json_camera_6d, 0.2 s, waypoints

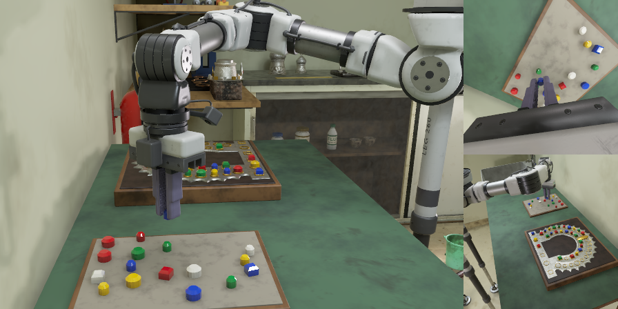R -97 81 711, -1 96 28, 80 18 -57, 13. Base. Camera 364, 1 -96 -28
{"arm": {"position": [-0.097, 0.081, 0.711], "rotation": [0.598, -0.216, 0.772, 0.801, 0.175, -0.572], "gripper": 0.013}, "base": [0.000, 0.000, 0.000]}

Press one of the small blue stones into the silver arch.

{"arm": {"position": [-0.092, 0.057, 0.757], "rotation": [0.653, -0.204, 0.730, 0.758, 0.190, -0.624], "gripper": 0.000}, "base": [0.000, 0.000, 0.000]}
